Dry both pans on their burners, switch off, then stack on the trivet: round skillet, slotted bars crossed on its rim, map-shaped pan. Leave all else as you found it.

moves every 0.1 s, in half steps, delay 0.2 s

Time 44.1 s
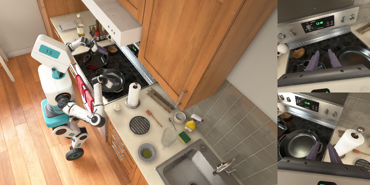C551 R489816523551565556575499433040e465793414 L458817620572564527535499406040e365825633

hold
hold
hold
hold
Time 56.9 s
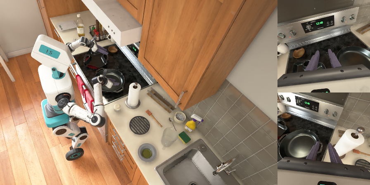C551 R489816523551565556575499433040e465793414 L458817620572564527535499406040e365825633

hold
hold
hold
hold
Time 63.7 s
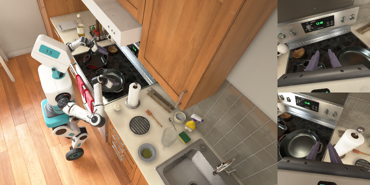C551 R489816523551565556575499433040e465793414 L458817620572564527535499406040e365825633

hold
hold
hold
hold
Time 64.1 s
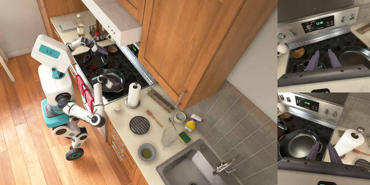C551 R489816523551565556575499433040e465793414 L458817620572564527535499406040e365825633

hold
hold
hold
hold
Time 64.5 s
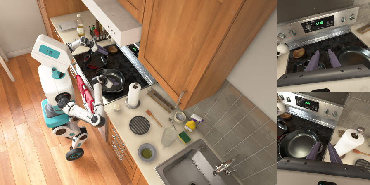C551 R489816523551565556575499433040e465793414 L458817620572564527535499406040e365825633

hold
hold
hold
hold
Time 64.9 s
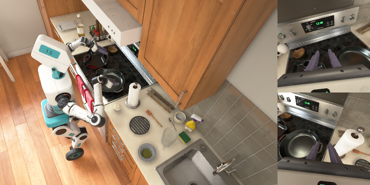C551 R489816523551565556575499433040e465793414 L458817620572564527535499406040e365825633

hold
hold
hold
hold
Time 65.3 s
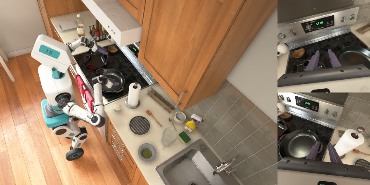C551 R489816523551565556575499433040e465793414 L458817620572564527535499406040e365825633

hold
hold
hold
hold
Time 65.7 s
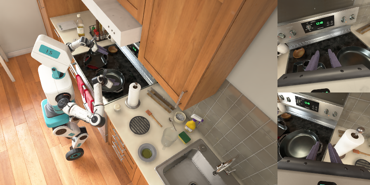C551 R489816523551565556575499433040e465793414 L458817620572564527535499406040e365825633

hold
hold
hold
hold
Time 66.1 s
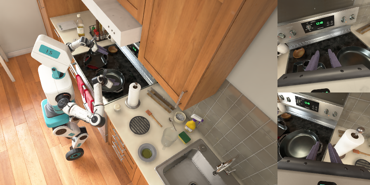C551 R489816523551565556575499433040e465793414 L458817620572564527535499406040e365825633

hold
hold
hold
hold
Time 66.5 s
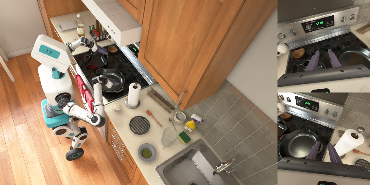C551 R489816523551565556575499433040e465793414 L458817620572564527535499406040e365825633

hold
hold
hold
hold
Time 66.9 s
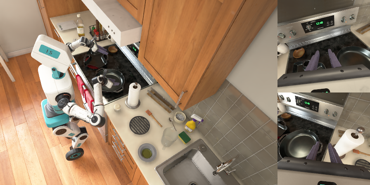C551 R489816523551565556575499433040e465793414 L458817620572564527535499406040e365825633

hold
hold
hold
hold
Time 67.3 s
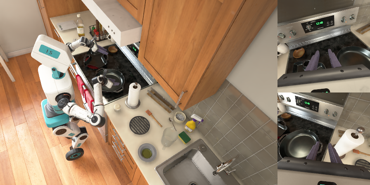C551 R489816523551565556575499433040e465793414 L458817620572564527535499406040e365825633

hold
hold
hold
hold
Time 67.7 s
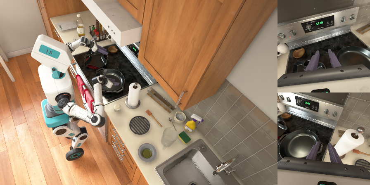C551 R489816523551565556575499433040e465793414 L458817620572564527535499406040e365825633

hold
hold
hold
hold
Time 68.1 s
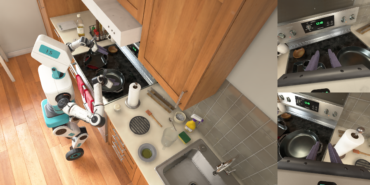C551 R489816523551565556575499433040e465793414 L458817620572564527535499406040e365825633

hold
hold
hold
hold
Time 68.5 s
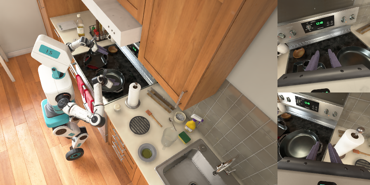C551 R489816523551565556575499433040e465793414 L458817620572564527535499406040e365825633

hold
hold
hold
hold
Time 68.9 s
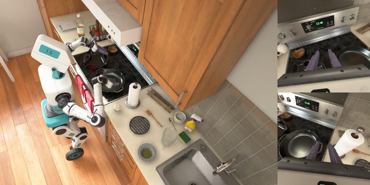C551 R489816523551565556575499433040e465793414 L458817620572564527535499406040e365825633

hold
hold
hold
hold
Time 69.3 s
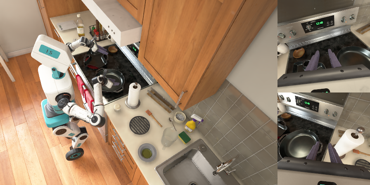C551 R489816523551565556575499433040e465793414 L458817620572564527535499406040e365825633

hold
hold
hold
hold
